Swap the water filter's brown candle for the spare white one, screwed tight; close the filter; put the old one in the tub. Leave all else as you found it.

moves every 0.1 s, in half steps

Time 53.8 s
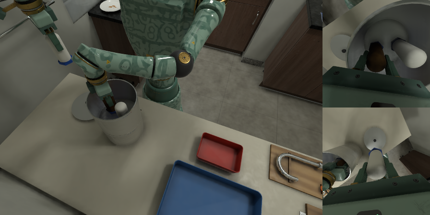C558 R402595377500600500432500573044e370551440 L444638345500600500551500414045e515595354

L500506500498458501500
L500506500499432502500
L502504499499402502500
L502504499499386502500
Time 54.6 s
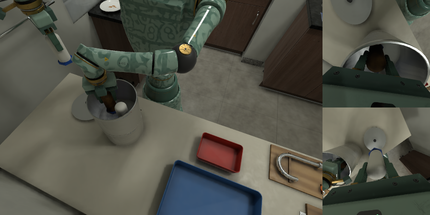C558 R401595377500600500432500573044e370551441 L444638345500600501594500534045e516587352

L503498497496384501500
L504498499496384501500
L504498499496384501500
L502498499496384501500
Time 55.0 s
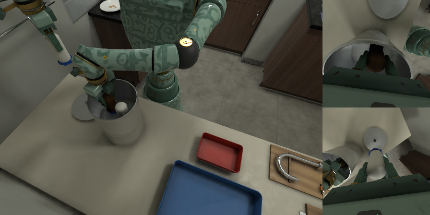C558 R401595377500600500432500573044e370551440 L444637345500600501537499593045e516582351

L502498499496384499500
L504498499496384499500
L504498501496386499500
L504498501496384499500
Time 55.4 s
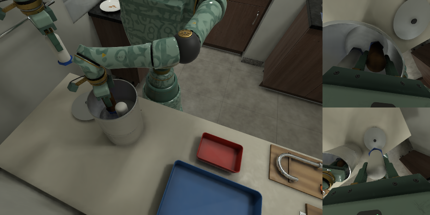C558 R401595377500600500432500573044e370551440 L444637345499600501456499590045e516576351

L502498501498384499500
L502498501498384499500
L502498501498386499500
L502498501498386499500
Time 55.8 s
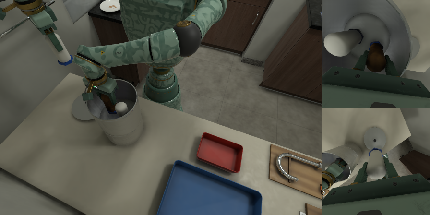C558 R402595377500600500432500573044e370551440 L444637345499600501404499528045e516570352

L502498501498388499500
L502498501498408499500
L501498502498434499500
L501498502498464499500
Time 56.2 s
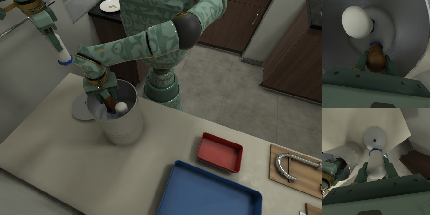C558 R402595377500600500432500573044e370551440 L444637345499600501405499469045e515564353

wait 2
L501498502498500499500
hold
L501498502498504499510
L501498502498526499508
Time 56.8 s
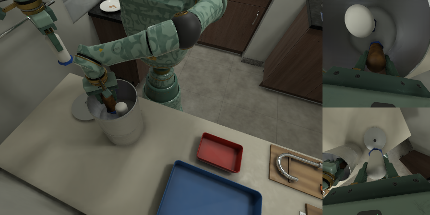C558 R402595377500600500432500573044e370551440 L444637345499600501406499467045e514564353

L501498502498552499500
L500498500499582498500
L502500499499606498500
L502500499499618498500
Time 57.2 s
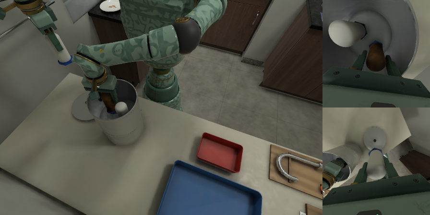C558 R402595377500600500432500573044e370551441 L444637345500600500402500521053e515568352

L502500501499622498500e503526495
L501498502499622498500
L501498502500622500500
L501500502501620498500
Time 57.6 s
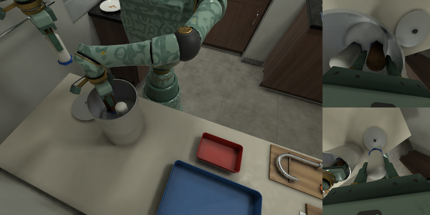C558 R401595377500600500432500573044e370551440 L444637345500600500455500589053e516574351

L500500500501620498500
L500500500499620498500
L501500502500622500500
L501500502500622500500
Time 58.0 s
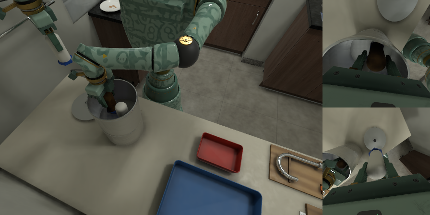C558 R401595377500600500432500573044e370551440 L444637345500600500539500592053e516581351

L501500502500620500500
L501500502499620498500
L501500502499622498500
L500498500499622498500
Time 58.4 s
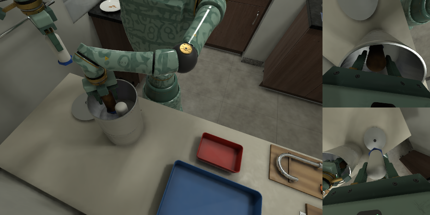C558 R402595377500600500432500573044e370551440 L444637345500600500592500539053e516587352

L500498500500622500500
L501500502500620500500
L502500501499620498500
L502500501499622498500
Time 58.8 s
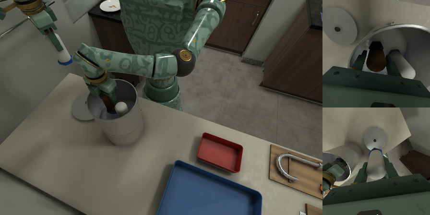C558 R402595377500600500432500573044e370551440 L444637345500600500589500454053e515593353

L500500500499618498500
L500500500500596500500
L501498502500570500500
L501498502500538500500
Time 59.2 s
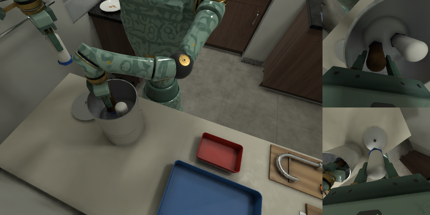C558 R402595377500600500432500573044e370551440 L444637345500600500527500404053e515597355

L501498502500510500488
L500500500500476500500
L500500500500448500500
L500500500500416500500
